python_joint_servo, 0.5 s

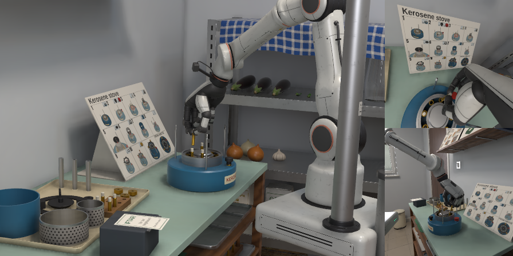R joints 9 6 115 4 39 -8, 602 -17 144, -14 28 -95, 94 -27 -21, 0, tips 24 53 154, 26 78 156, 9 64 89, -15 61 79, -31 59 72. Torso joints 457. Base. Camera -789 1433 607, 68 -70 -21, -72 -70 2
arm.servo_j([0.160, 0.113, 1.999, 0.070, 0.677, -0.134])
arm.gripper.move(0.000)
arm.move_thumb(0.024, 0.053, 0.154)
arm.move_index(0.026, 0.078, 0.156)
arm.move_middle(0.009, 0.064, 0.089)
arm.move_ring(-0.015, 0.061, 0.079)
arm.move_little(-0.031, 0.059, 0.072)
torso.move(0.457)
base.move(0.000, 0.000, 0.000)

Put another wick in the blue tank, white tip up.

arm.servo_j([0.158, 0.116, 2.011, 0.078, 0.652, -0.125])
arm.move_thumb(0.025, 0.059, 0.151)
arm.move_index(0.027, 0.072, 0.154)
arm.move_little(-0.030, 0.059, 0.073)
